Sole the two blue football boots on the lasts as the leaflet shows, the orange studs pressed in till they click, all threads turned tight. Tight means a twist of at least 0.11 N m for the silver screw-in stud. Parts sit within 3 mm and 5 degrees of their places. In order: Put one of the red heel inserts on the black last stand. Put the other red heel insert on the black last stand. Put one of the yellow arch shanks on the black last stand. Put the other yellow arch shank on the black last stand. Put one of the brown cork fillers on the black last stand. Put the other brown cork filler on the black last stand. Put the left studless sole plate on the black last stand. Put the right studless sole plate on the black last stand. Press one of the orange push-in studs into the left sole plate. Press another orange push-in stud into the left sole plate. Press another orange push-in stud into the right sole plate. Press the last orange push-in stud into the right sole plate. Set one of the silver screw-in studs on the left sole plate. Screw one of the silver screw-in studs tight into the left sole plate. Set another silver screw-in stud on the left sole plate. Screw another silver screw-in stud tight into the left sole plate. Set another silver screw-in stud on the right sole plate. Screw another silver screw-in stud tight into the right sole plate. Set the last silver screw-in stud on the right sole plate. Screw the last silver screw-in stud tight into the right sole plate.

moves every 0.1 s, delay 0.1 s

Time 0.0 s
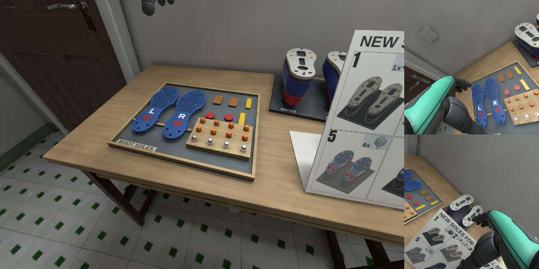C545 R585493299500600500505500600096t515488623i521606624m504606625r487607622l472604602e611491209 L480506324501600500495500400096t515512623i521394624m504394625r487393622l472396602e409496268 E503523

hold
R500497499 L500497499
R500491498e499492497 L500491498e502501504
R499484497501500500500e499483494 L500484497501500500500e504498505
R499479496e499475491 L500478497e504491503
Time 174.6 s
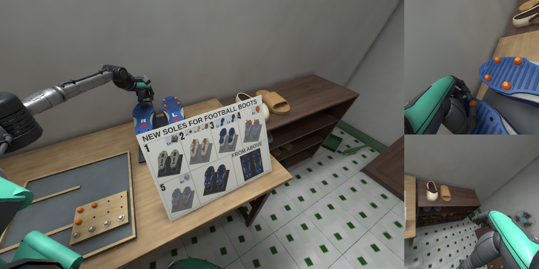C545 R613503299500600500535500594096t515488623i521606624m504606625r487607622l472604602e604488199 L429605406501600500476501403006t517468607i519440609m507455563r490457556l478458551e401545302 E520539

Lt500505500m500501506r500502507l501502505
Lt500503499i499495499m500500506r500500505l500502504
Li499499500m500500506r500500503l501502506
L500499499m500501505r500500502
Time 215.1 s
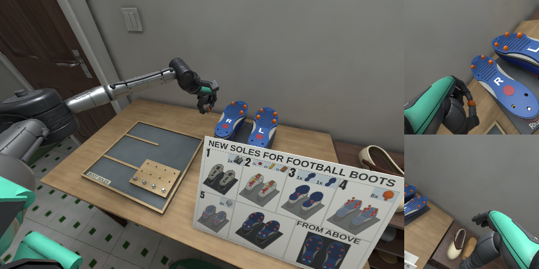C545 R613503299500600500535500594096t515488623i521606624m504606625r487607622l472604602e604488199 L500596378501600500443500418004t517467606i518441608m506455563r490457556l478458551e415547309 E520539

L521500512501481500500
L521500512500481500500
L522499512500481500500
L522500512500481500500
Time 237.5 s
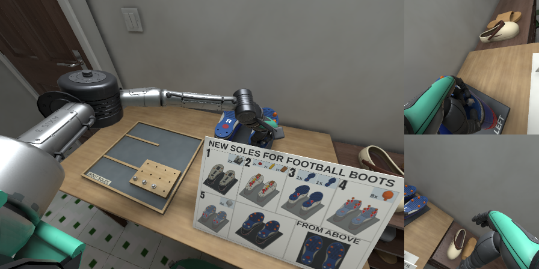C545 R613503299500600500535500594096t515488623i521606624m504606625r487607622l472604602e604489199 L545606339500600500417500444016t517474606i517431607m507456571r490459561l478460556e442543316 E520539

L500499500501446500500r500500502l500500502
L500499500501444501500i500501500m500500501r500500502l500500502e543504496
L500499499500444501500r500500502
L500500499500444501500r500500502
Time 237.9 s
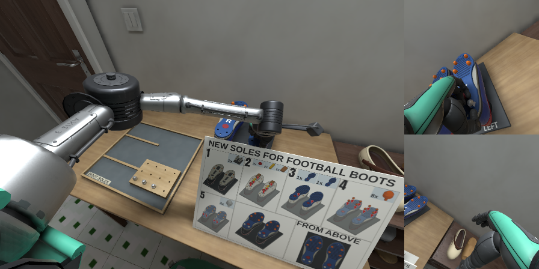C545 R613503299500600500535500594096t515488623i521606624m504606625r487607622l472604602e604488199 L545606339502600500479500402015t517474606i517432607m506457574r490459563l478461558e454544315 E520539

L500500498500453501500t500495500i500505500r500501502l501500501
L500500497500470502500e529503489
L500500498499485501500
Li500505500
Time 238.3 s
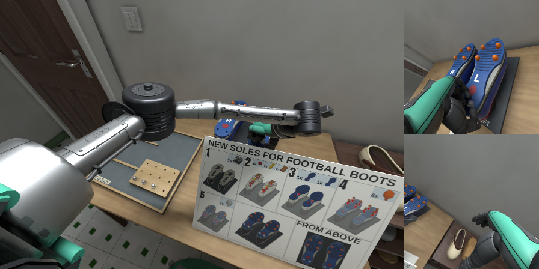C545 R613503299500600500535500594096t515488623i521606624m504606625r487607622l472604602e604488199 L545606339502600501543500410010t517471607i517435608m506457574r490460566l479461559e470547311 E520539

Lt500499500i500505500
Lt500498500i500505500
Lt500497500i500503500
L500500500500510501500i500500499
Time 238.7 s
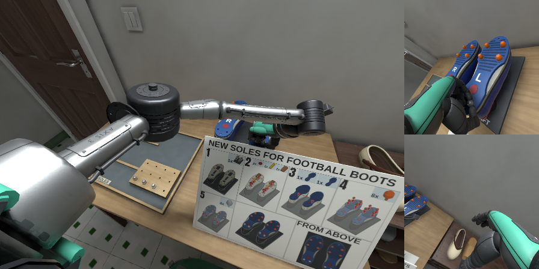C545 R613503299500600500535500594096t515488623i521606624m504606625r487607622l472604602e604488199 L545606339501600500547499412005t517468607i518440608m506457574r490460566l479461559e472547310 E520539

L500500500500532500500t501498498i501504497m500500499
L499500501500549500500t501494496i502508495m500500497r500500497l500500497e457491514
L499500501500555499500t501491495i502512494
L500500500500555499500i502510495m500500497r500500497e453491509
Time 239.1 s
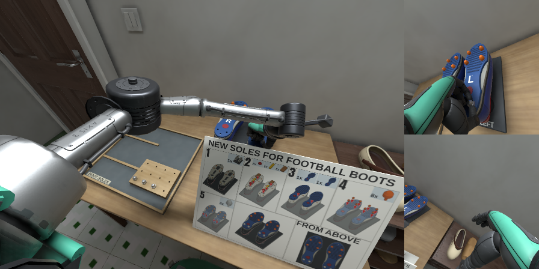C545 R613503299500600500535500594096t515488623i521606624m504606625r487607622l472604602e604489199 L545606339500600500498500400004t518467606i519441607m506457572r490460564l479461558e462546314 E520539

L500499499500555499500t501490495i502511495m500500497r500500497l501500498
L500499499500553500500m500500497r500500497l501499498
L500499499500548499500m500500497l501499498e476492501
L500500498499544499500m500500497r500500497l500500498
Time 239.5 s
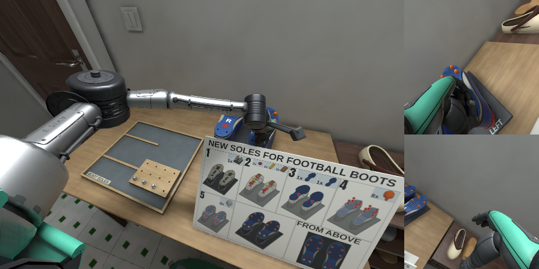C545 R613503299500600500535500594096t515488623i521606624m504606625r487607622l472604602e604488198 L545606339500600500427500431003t518467606i518441607m506457569r490460561l479460555e445543316 E520539

L500500499499541499500
L500499499500539499500m500500497r500499497l500500498
L500499499500537499500
L500499499500528499500e507509499
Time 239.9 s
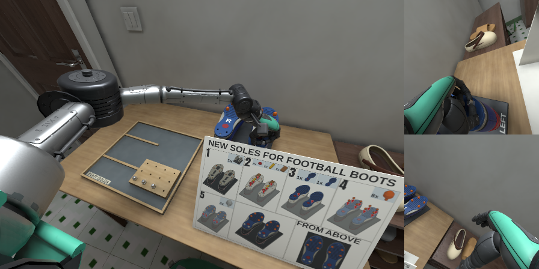C545 R613503299500600500535500594096t515488623i521606624m504606625r487607622l472604602e604488199 L546606339500600501401501484003t518467606i518441608m506456565r491460558l479460553e441542316 E520539

L500499499499517499500t500492497i501509496m500499499l500499499
L499499499499507500500t500497499i501504499m500499500l500499500
Lt500501500i500499500m500500501r500500501l500500501
Ll500501501
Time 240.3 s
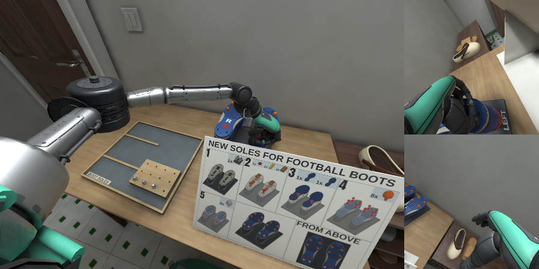C545 R613503299500600500535500594096t515488623i521606624m504606625r487607622l472604602e604488199 L546606339501600500400501506004t518467606i518440608m506456564r491459557l479459552e443546316 E520539

L500500499500499500500t501502500i500498499
L499500500500486501500t500503500i500498499
L499500500500471501500t500505500i500494499m500500501
L499499499500464500500t499505501i499493500m500500505r500501503l501501503
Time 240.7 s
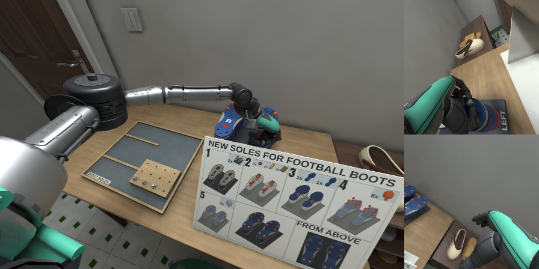C545 R613503299500600500535500594096t515488623i521606624m504606625r487607622l472604602e604488199 L546606340500600500400500492008t518470606i518438608m506456565r491459558l478460553e443544316 E520539

L500499498500462500500t499503500m500500506r500502503l500501504e499490501
L500499500500461500500i499498500m500500506r500500505l500500503
L500500500500458500500m500500504l500500502
L500500500500452500500i500501500m500500503r499499503l500500502
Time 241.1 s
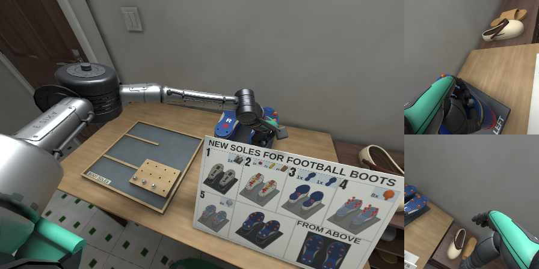C545 R613503299500600500535500594096t515488623i521606624m504606625r487607622l472604602e604488199 L545606339500600500420500440015t517473606i517432607m506456572r491460562l478461556e442540316 E520539

L501500499500447500500e533503498
L500499499500445501500r500500502l500500502
L500499499500444501500r500500502
L500501499500444501500l501500501e550510488
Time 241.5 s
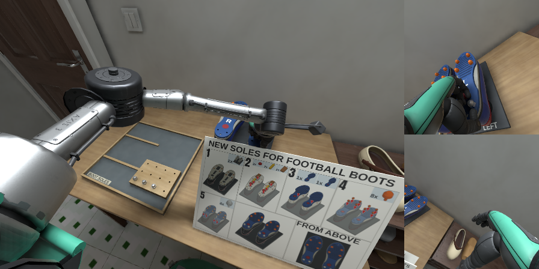C545 R613503299500600500535500594096t515488623i521606624m504606625r487607622l472604602e604488199 L545606340502600500485500401014t517474606i517432607m506457574r490460565l478461559e454542316 E520539

L500501499500449502500t500496500i500504500
L500500498500466502500t500495500i500505500
L499500497499483501500
Li501505500
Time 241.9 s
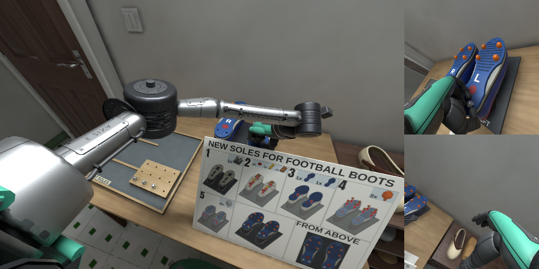C545 R613503299500600500535500594096t515488623i521606624m504606625r487607622l472604602e604489199 L545606339501600501544500410009t517470606i518436608m506457574r490460566l479461559e470546311 E520539

Li500505500
Lt500499500i500505500
L500500500500506501500t500503500i500505500
L500500500500526500500t501499499i501502499e478492510
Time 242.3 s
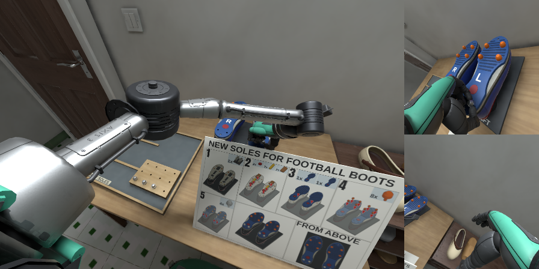C545 R613503299500600500535500594096t515488623i521606624m504606625r487607622l472604602e604489199 L545606339501600500546499411005t517469607i518440608m506457574r490460566l479461559e472546310 E520539

L500500500500546500500t501494497i501506496m500500497r500500497l500500498
L500500500500554500500t501489495i502509494e453489513
L500499500500555499500m500500497r500500497l501500497
L500500499500555499500t501490496i502511495m500500497r500500497l501499497e456493506
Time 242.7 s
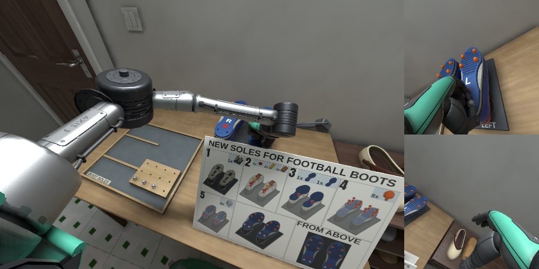C545 R613503299500600500535500594096t515488623i521606624m504606625r487607622l472604602e604489199 L546606339500600500482500402004t518468606i518441607m506456571r490460564l479461558e459542315 E520539

L501499499500554499500m500500497r500500497
L500500499500549500500i502512494m500500497r500500497l500500498e474492501
L500500499500543499500m500500497r500500497l500500498
L500500499499540499500
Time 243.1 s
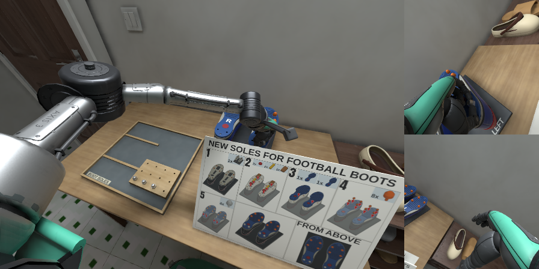C545 R613503299500600500535500594096t515488623i521606624m504606625r487607622l472604602e604489198 L546606339500600500419500441004t518467606i518440608m506456568r490460560l479460555e444539316 E520539

L500500499499538500500m500500497r500499497l500499498
L500500499500537500500
L500500499500531499500
L500500499500521499500m500499498r500499499l500499499
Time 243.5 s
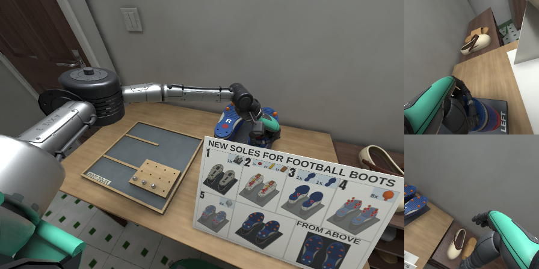C545 R613503299500600500535500594096t515488623i521606624m504606625r487607622l472604602e604488199 L546606340500600501400500492004t518467606i518441608m506456565r490459557l479459552e442542316 E520539

L500500499500511499500t500495498i501506497m500500499e504504500
Lt500499500i500501500m500500501r500500501l500500501
Lt500501500i500499500r500501501l500501501
Lt500502500i500498500
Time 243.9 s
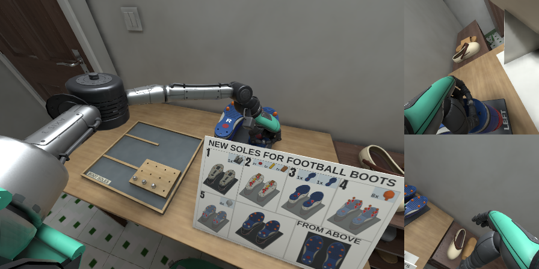C545 R613503299500600500535500594096t515488623i521606624m504606625r487607622l472604602e604488199 L546606339501600501400501507004t517467607i518440608m506456564r490459557l478459552e444544316 E520539

L499500500500492501500t501503501i500498500
L499500500500477501500t500504501i499497500
L499500500500467500500t500506501i499492500m500501503r500500502l500500502e492485501
L499500499500463500500t500504500i499492500m500500506r500500504l500500503e494497500
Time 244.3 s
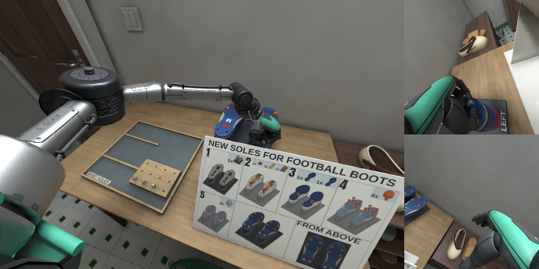C545 R613503299500600500535500594096t515488623i521606624m504606625r487607622l472604602e604488199 L546606340500600500401500485009t518471607i518438608m506456565r490460558l478460553e442541316 E520539

L500500499499460500500t499502499i499493499m500500506r500501504l500501503
L500500500500457499500m500500505r500502503l500500503
L500499500500452500500t500500499m500500504r500500502
L501499500500447500500i500501501r500499504l501501503
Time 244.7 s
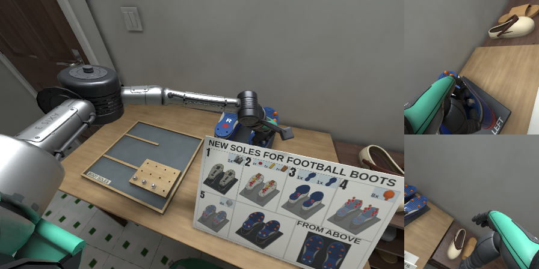C545 R613503299500600500535500594096t515488623i521606624m504606625r487607622l472604602e604488199 L545606339501600500427500432016t517474606i517430607m506457572r491461562l478460556e442541316 E520539

L501499499500445501500i500503501l501501503e540504497
L500500499500444501500r500500502l501500501
L500500500501444501500l500500501
L500500499500446502500t500499501i500502500e550509485
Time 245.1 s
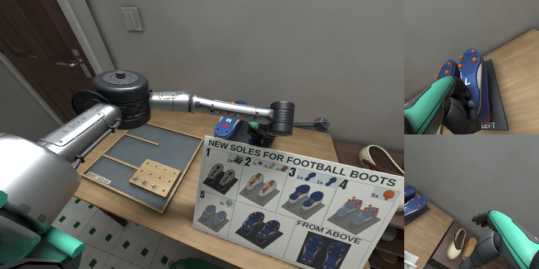C545 R613503299500600500535500594096t515488623i521606624m504606625r487607622l472604602e604488199 L545606339502600500499500400015t517474606i517432608m506457574r491460566l479461559e457543315 E520539

L500500497499461502500t500496501i501505500
L500499497500478501500t500496500i501505500
L499500499500491501500t500496500i501505500
L499500500i500505500
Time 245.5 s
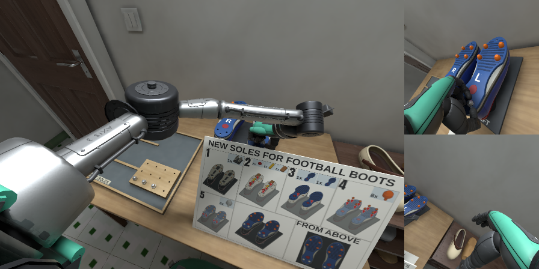C545 R613503299500600500535500594096t515488623i521606624m504606625r487607622l472604602e604488199 L545606339501600501547500412009t517471607i518437608m506457574r491460566l478461560e471547310 E520539

Lt500498500i500505500
Lt500498500i500505500
L500500499500502500500t500497500i500500499
L500500500500520500500t501498498i501504498
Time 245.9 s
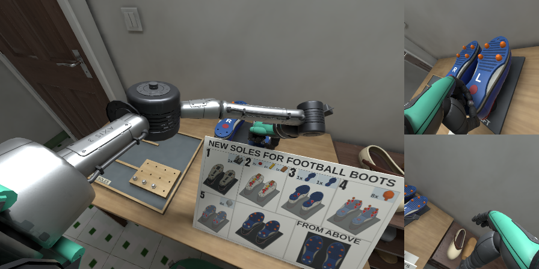C545 R613503299500600500535500594096t515488623i521606624m504606625r487607622l472604602e604488199 L545606339501600500547500412005t517469607i518441609m506457574r491460566l478461560e472547310 E520539

L500501500500542500500t501494496i502508495m500500497r500499498l501500497e464489514
L499500500500553500500t501491495i502512494r500500497
L500500500499555500500m500500497
L500500500499555500500t500490495i502512494m500500497r499500497l501500497e455494506
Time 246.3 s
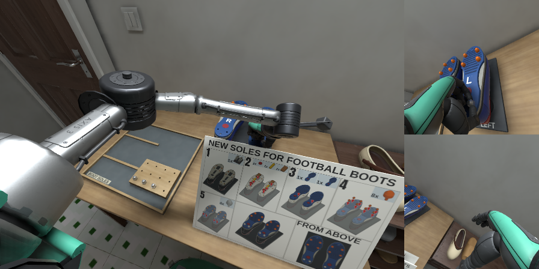C545 R613503299500600500535500594096t515488623i521606624m504606625r487607622l472604602e604488199 L545606339500600500488500401004t518467606i518441608m506457571r491460563l479461557e460543314 E520539

L500500499500555499500m500500497r499500497
L500500499500551499500m500500497e468495501
L499500498499546499500m500500497r500499497l500500498e481491501
L499500498499542500500
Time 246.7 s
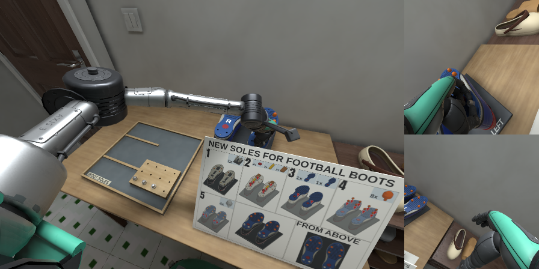C545 R613503299500600500535500594096t515488623i521606624m504606625r487607622l472604602e604488199 L546606340500600500422500438003t518467606i518441608m507456568r490460561l479461555e444541316 E520539

L500500499500540500500m500500497r500499497l500500498
L499500499500538499500
L499500499500533499500
L499500499499523500500m500499498r500499499l500499499
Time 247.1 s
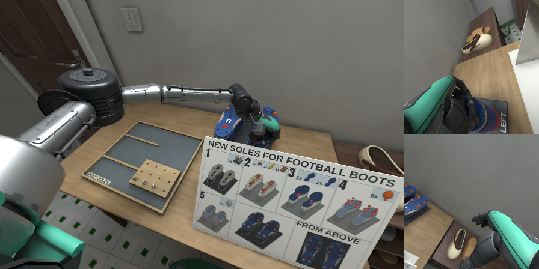C545 R613503299500600500535500594096t515488623i521606624m504606625r487607622l472604602e604488199 L546606340501600501400501490003t518467606i518441608m507456565r490459558l479461552e441542316 E520539

L499499499499512500500t500495497i501507497m500499499
Lt500499500i500501500m500500501r500500501l500500501
Lt500501500i500499500r500501501l500501501
Lt500502500i500498500
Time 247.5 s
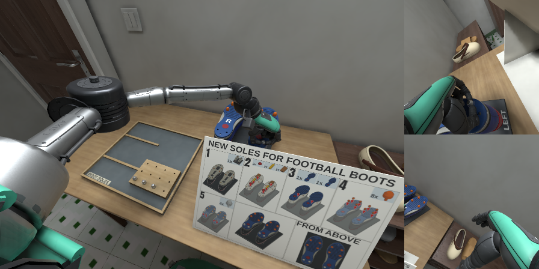C545 R613503299500600500535500594096t515488623i521606624m504606625r487607622l472604602e604488199 L546606339501600500400501507004t518467607i518440608m507456564r490459558l478460552e443546316 E520539

L499500500500493501500t500503499i500498499
L500501500500479501500t500503500i500498499e495485502
L500500500499468500500t500506501i499493499m500500503r500500502l501500502
L499500499499464500500t500504500i499492500m500500506l501500503e496485501
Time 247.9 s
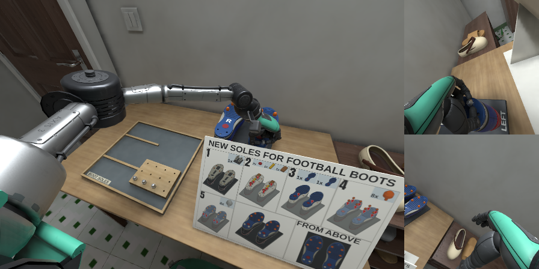C545 R613503299500600500535500594096t515488623i521606624m504606625r487607622l472604602e604488199 L546606339500600500401500486009t518470606i518438607m507456565r490460558l478461553e442543316 E520539

L499499499500462500500m500500506r500499504l501501503
L500499499500460500500i500498501m500500505r500500504l500500502
L501500500500456500500t499500500i500500501m500500503r500500504l500500502
L501500500500450500500i500502500m500500502l500500502
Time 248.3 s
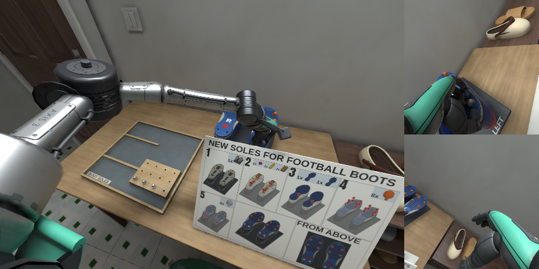C545 R613503299500600500535500594096t515488623i521606624m504606625r487607622l472604602e604488199 L545606339501600499424500435015t518474606i517431608m507456572r490460563l479461556e442538316 E520539

L500500500500445501500r500500502e537504497
L500500499500444501500m500500501r500500502l500500502
L500500499500444501500e549507491
L500501498500444501500
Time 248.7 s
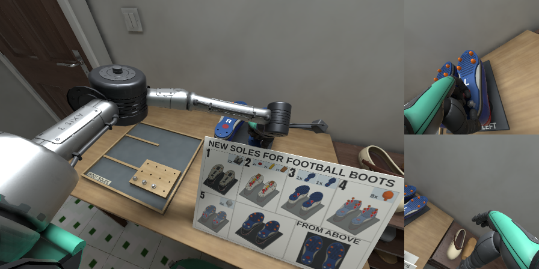C545 R613503299500600500535500594096t515488623i521606624m504606625r487607622l472604602e604488199 L545606339502600500493500400015t517474606i517432608m507457574r490460565l479461559e456541315 E520539

L500500498500456502500t501495500i501505500
L500500498499474502500
L499500498499488501500i500505500
Lt500498500i500505500
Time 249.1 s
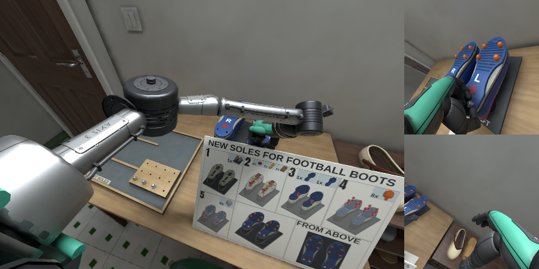C545 R613503299500600500535500594096t515488623i521606624m504606625r487607622l472604602e604488199 L545606339501600500546500411008t518470606i518437608m507457574r490460566l478461559e471544311 E520539

Li501505500
Lt500498500i501505500
L500500500500514500500t500497500i500499500
L500500501500536500500t500499499i500502499e470489512
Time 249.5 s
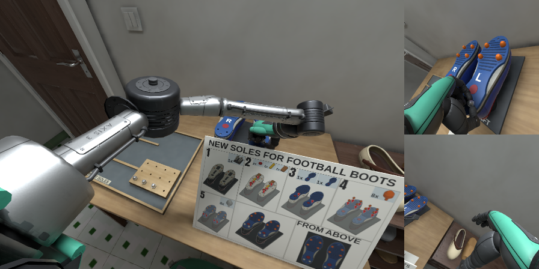C545 R613503299500600500535500594096t515488623i521606624m504606625r487607622l472604602e604488199 L545606339501600500545499411005t518468607i518440608m507457574r490460566l478461559e472545310 E520539

L500500501500550500500t500495497i501506496m500500497r500500498l501499498
L500500500500555500500t501492495i502511494r500500497e453489511
L500500500500556499500t501491496m500500497l501499497
L500499500500556499500t501490495i502511495m500500497r500500497e458493505
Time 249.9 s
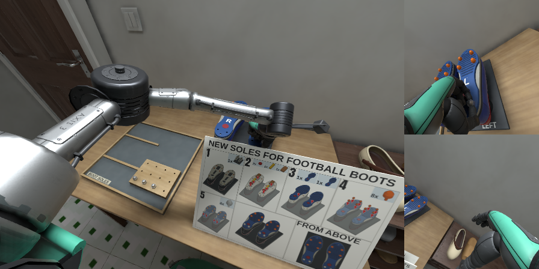C545 R613503299500600500535500594096t515488623i521606624m504606625r487607622l472604602e604489199 L546606339500600500474500403004t518467606i518440607m507456571r490460564l479460557e457541315 E520539

L500499499500552499500m500500497r500500497l500500498
L500500499500546499500m500500497l500500498e479492501
L500500499500542499500m500500497r500500497l500500498
L500500499500540499500
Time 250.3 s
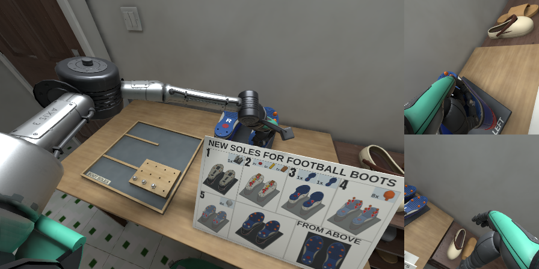C545 R613503299500600500535500594096t515488623i521606624m504606625r487607622l472604602e604488199 L546606339500600500416500445004t517467606i518440608m507456568r491460561l479460555e443537316 E520539

L500500500500538500500m500500497r499500497l500499498
L500500500500536500500
L500499499500527499500
L500499499499517499500t501492496i502509495m500499498r500499499l500500499
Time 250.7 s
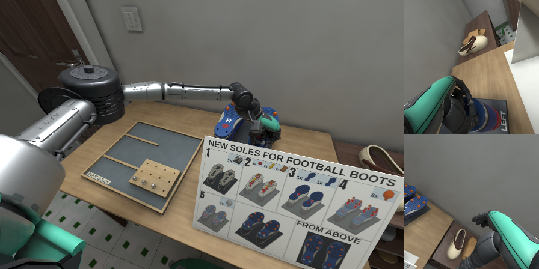C545 R613503299500600500535500594096t515488623i521606624m504606625r487607622l472604602e604488199 L546606340500600501400500496004t518467606i518440608m507456565r490460558l478459553e442541316 E520539

Lt501497499i501504499m500499500
Lt500501500i500499500m500500501r500500501l500500501
Lt500502500
L499500500500499500500t500503500i499498499
